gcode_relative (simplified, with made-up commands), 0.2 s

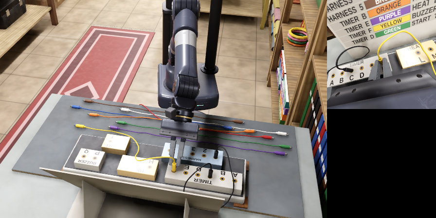R 747 -60 217, 69 -16 -70, -22 -97 0, 10. Base. Camera 1468 -109 1022, -77 2 -64, 2 100 1

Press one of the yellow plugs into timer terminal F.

G91 G1 X-0.4 Y0.1 Z-6.4 A0.0 B0.0 C0.0 S0.4
